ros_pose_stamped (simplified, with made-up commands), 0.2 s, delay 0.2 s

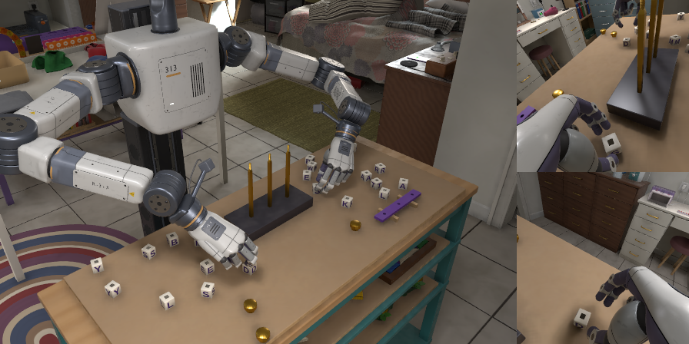R 600 -204 883, -9 40 -91, 98 20 0, 36, tips 15 21 124, 24 73 125, 6 72 126, -10 41 66, -21 39 60. L 496 176 845, -28 -29 -91, -73 69 1, 35, tips 15 -22 124, 24 -72 126, 6 -71 125, -10 -40 66, -21 -39 59. Base. Camera 1189 -668 1564, -63 56 -53, 67 74 -1
right_pose: {position: {x: 0.6001, y: -0.2043, z: 0.8831}, orientation: {x: -0.617, y: -0.759, z: -0.132, w: 0.164}}
right_gripper: {position: 0.0363}
right_thumb: {thumb_x: 0.0150, thumb_y: 0.0211, thumb_z: 0.1240}
right_index: {index_x: 0.0236, index_y: 0.0725, index_z: 0.1251}
right_middle: {middle_x: 0.0059, middle_y: 0.0723, middle_z: 0.1256}
right_ring: {ring_x: -0.0099, ring_y: 0.0406, ring_z: 0.0662}
right_little: {little_x: -0.0208, little_y: 0.0390, little_z: 0.0596}
left_pose: {position: {x: 0.4961, y: 0.1757, z: 0.8445}, orientation: {x: 0.388, y: -0.897, z: 0.080, w: 0.193}}
left_gripper: {position: 0.0349}
left_thumb: {thumb_x: 0.0148, thumb_y: -0.0216, thumb_z: 0.1242}
left_index: {index_x: 0.0236, index_y: -0.0715, index_z: 0.1255}
left_middle: {middle_x: 0.0061, middle_y: -0.0715, middle_z: 0.1252}
left_ring: {ring_x: -0.0095, ring_y: -0.0396, ring_z: 0.0664}
left_little: {little_x: -0.0209, little_y: -0.0395, little_z: 0.0592}
base: {forward: 0.0000, left: 0.0000, turn_left: 0.000}

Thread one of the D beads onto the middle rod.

right_pose: {position: {x: 0.5999, y: -0.2045, z: 0.8835}, orientation: {x: -0.616, y: -0.759, z: -0.132, w: 0.164}}
right_gripper: {position: 0.0369}
right_thumb: {thumb_x: 0.0151, thumb_y: 0.0211, thumb_z: 0.1240}
right_index: {index_x: 0.0236, index_y: 0.0727, index_z: 0.1251}
right_middle: {middle_x: 0.0059, middle_y: 0.0722, middle_z: 0.1257}
right_ring: {ring_x: -0.0100, ring_y: 0.0408, ring_z: 0.0662}
right_little: {little_x: -0.0211, little_y: 0.0391, little_z: 0.0594}
left_pose: {position: {x: 0.4925, y: 0.1720, z: 0.8327}, orientation: {x: 0.389, y: -0.897, z: 0.080, w: 0.193}}
left_gripper: {position: 0.0198}
left_thumb: {thumb_x: 0.0148, thumb_y: -0.0281, thumb_z: 0.1242}
left_index: {index_x: 0.0236, index_y: -0.0628, index_z: 0.1255}
left_middle: {middle_x: 0.0061, middle_y: -0.0625, middle_z: 0.1252}
left_ring: {ring_x: -0.0096, ring_y: -0.0395, ring_z: 0.0661}
left_little: {little_x: -0.0207, little_y: -0.0394, little_z: 0.0592}
base: {forward: 0.0000, left: -0.0002, turn_left: 0.000}
